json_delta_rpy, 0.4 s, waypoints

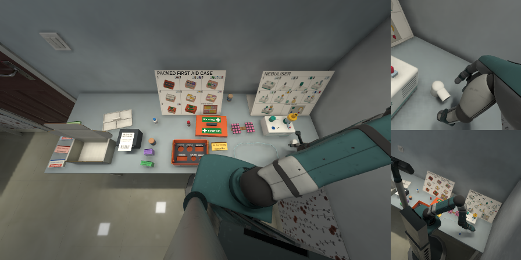R 394 -324 74, 35 10 -93, 28 -96 0, 42, tips 15 8 124, 15 85 125, 6 44 75. Base. Camera -3 190 822, 38 12 -92, 29 -96 0

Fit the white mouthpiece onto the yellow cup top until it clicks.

{"arm": {"position": {"x": 1.9, "y": 0.6, "z": 2.0}, "rotation": {"roll": 0.9, "pitch": -1.6, "yaw": -1.8}, "grip": 0.43, "thumb": {"thumb_x": 0.1, "thumb_y": -0.1, "thumb_z": -0.1}, "index": {"index_x": 0.0, "index_y": 0.2, "index_z": 0.0}, "middle": {"middle_x": 0.0, "middle_y": -0.1, "middle_z": 0.2}}, "base": {"forward": 0.1, "left": 0.0, "turn_left": 0.0}}
